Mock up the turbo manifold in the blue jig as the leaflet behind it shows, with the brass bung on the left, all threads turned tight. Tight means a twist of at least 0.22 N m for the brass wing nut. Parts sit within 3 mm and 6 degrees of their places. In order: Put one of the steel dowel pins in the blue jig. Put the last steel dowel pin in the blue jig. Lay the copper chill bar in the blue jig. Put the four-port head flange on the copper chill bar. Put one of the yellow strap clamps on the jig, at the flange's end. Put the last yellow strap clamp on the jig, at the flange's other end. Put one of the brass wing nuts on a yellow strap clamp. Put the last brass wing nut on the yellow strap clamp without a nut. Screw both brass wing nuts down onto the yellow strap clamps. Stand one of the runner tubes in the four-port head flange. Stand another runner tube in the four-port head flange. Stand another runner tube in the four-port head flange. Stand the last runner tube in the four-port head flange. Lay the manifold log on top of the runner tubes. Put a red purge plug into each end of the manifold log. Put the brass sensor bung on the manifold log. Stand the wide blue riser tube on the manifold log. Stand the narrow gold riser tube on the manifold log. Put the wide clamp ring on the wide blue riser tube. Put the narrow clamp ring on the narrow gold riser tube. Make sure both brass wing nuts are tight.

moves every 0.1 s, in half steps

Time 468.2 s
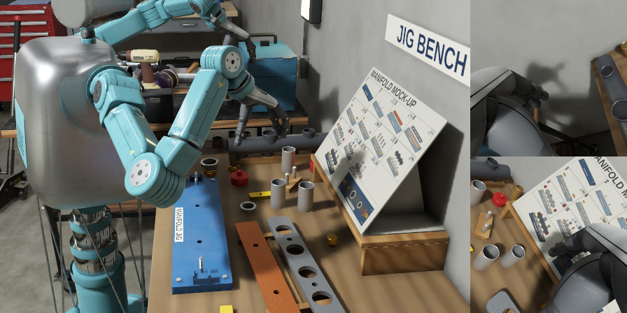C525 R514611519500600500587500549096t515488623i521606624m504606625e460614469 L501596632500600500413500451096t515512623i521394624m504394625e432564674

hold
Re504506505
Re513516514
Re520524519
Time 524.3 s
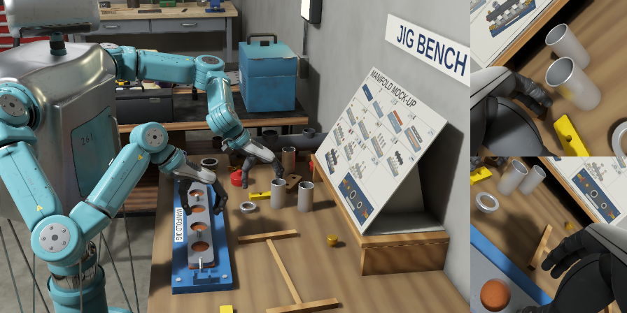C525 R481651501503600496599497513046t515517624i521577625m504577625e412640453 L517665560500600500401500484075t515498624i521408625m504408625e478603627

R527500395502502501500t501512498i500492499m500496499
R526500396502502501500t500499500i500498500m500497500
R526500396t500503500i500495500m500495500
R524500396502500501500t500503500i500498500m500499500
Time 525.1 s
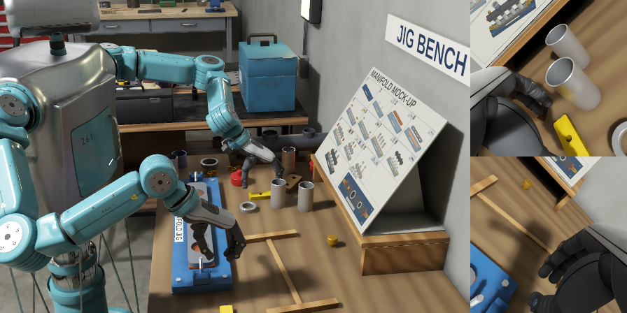C525 R492651456501600499599499512024t516530623i521567624m504570625e402630439 L517665560500600500401500484075t515498624i521408625m504408625e478603627

R522524404i500505501
R520542416t499492501
R513560444500502500500
R506564474
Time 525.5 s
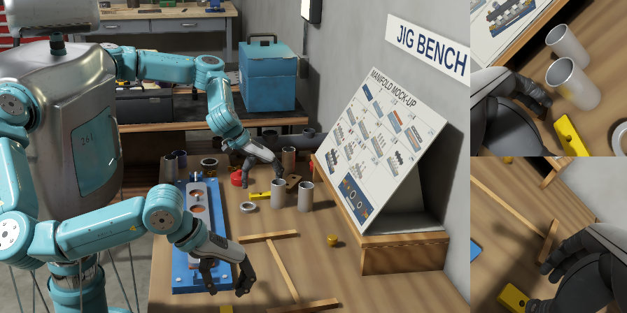C525 R496659439500600500599500511033t515523624i521571625m504571625e403629438 L517665560500600500401500484075t515498624i521408625m504408625e478603627

R502542492500500500500
R500514500
hold
hold
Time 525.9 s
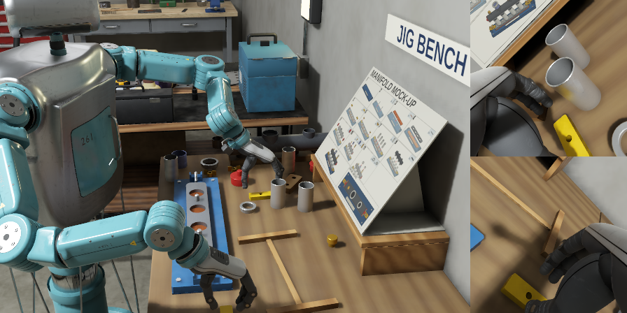C525 R496665438500600500599500511034t515522624i521571625m504571625e402630439 L517665560500600500401500484075t515498624i521408625m504408625e478603627

R500500500
L500510500
L498528499
L498540499
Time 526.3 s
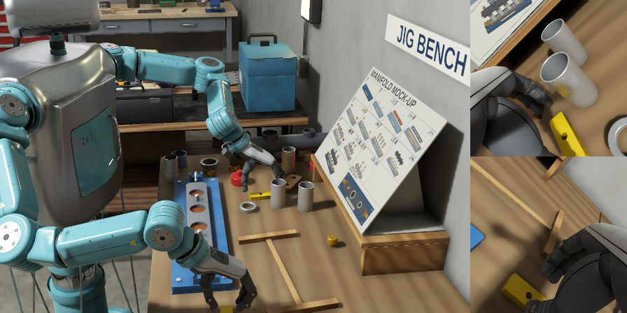C525 R496665438500600500599500511034t515522624i521571625m504571625e402630439 L517668560500600500401500484075t515498624i521408625m504408625e478604626

L498540499
L500530500
hold
hold
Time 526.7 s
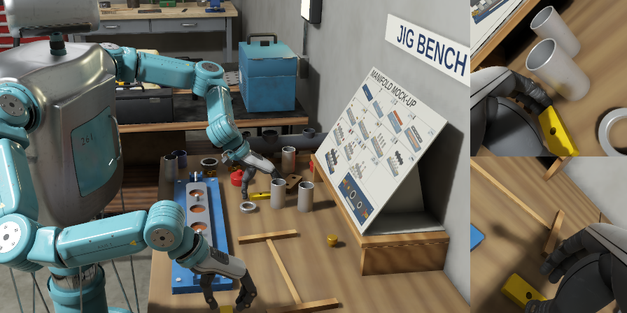C525 R496665438500600500599500511034t515522624i521571625m504571625e402630439 L517673560500600500401500483075t515498624i521408625m504408625e477608626

L498502499t500497500i500503500m500503500
Lt500494500i500505500m500505500
Li500505500
Lt500495500i500505500m500505500
Lt500495500i500505500m500505500
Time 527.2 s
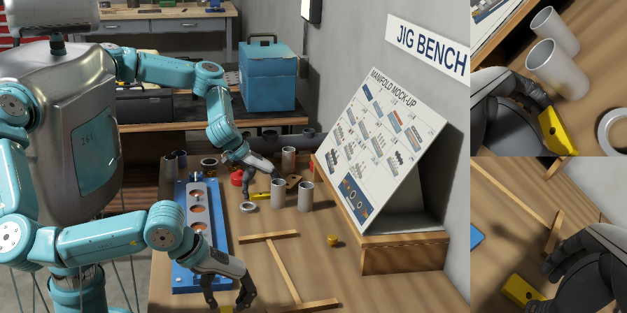C525 R496665438500600500599500511034t515522624i521571625m504571625e402630439 L517673560500600500401500483065t515493624i521413625m504412625e477608626

Li499500500m500505500
Lt500497500i500502500m500501500
Lt501489500i500508500m501503500
Lt501481499i500513500m501506500
Lt501478497i499515499m500507499
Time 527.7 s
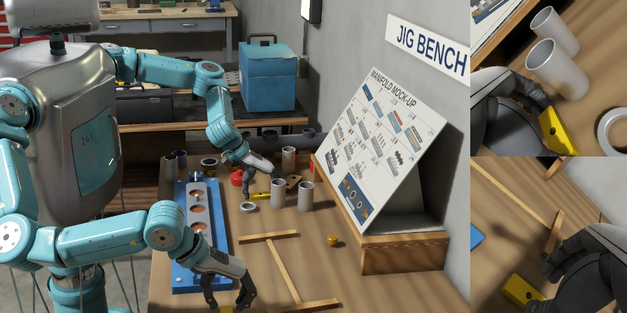C525 R496665438500600500599500511034t515522624i521571625m504571625e402630439 L517673560500600500401500484061t515490625i521415626m504414625e477608626

Lt501478497i499515499m500508499
hold
hold
L499478502500508500500
L496456503500518500500
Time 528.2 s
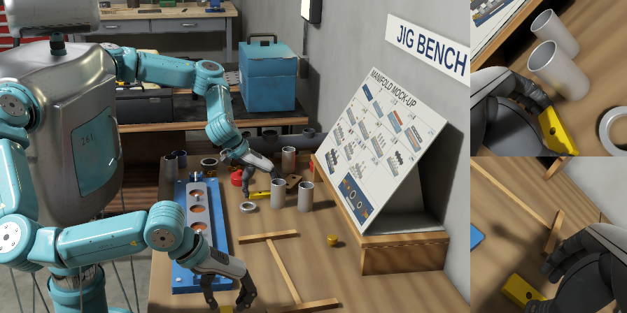C525 R496665438500600500599500511034t515522624i521571625m504571625e402630439 L517670560500600500401500488061t515490624i521415626m504414625e477607627

L492446503500528500500e501462534
L483452503500534500500
L475460505500538500500
L469468509500538500500
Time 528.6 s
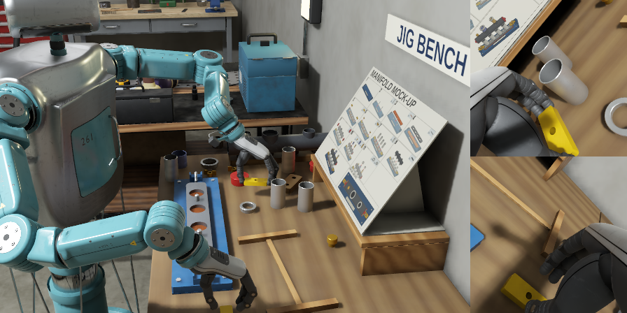C525 R496665438500600500599500511034t515522624i521571625m504571625e402630439 L513661561500600500401500513061t515490624i521415626m504414625e477600634

L463474510500536500500
L459480510500536500500
L457486510499538502500
L456488511499538502500
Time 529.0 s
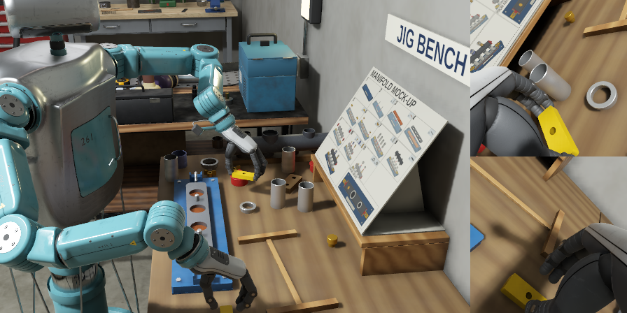C525 R496665438500600500599500511034t515522624i521571625m504571625e402630439 L504657563500600500408500539061t515490624i521415626m504414625e474598644

L456488511500536500500e483482538
L456488511500536500500
L457486510500536500500
L456488511502536501500
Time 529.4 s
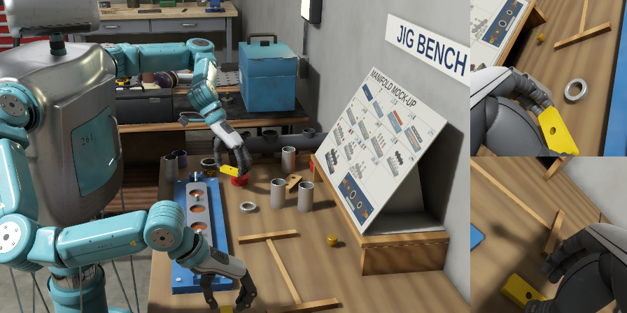C525 R496665438500600500599500511034t515522624i521571625m504571625e402630439 L495655565501600500422501562061t515490624i521415626m504414625e470595652

L456488511502538501500
L456488511499538502500
L459488510499536502500
L459488510500536500500
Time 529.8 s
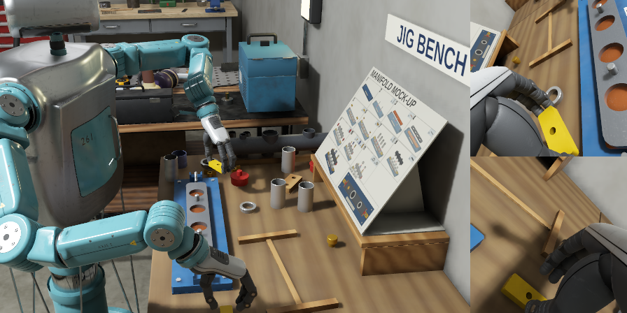C525 R496665438500600500599500511034t515522624i521571625m504571625e402630439 L485652567500600500442500581061t515490624i521415626m504414625e465593659

L456488511500538500500
L454488510500538500500
L456488511500536500500
L456490511502536501500e486486513
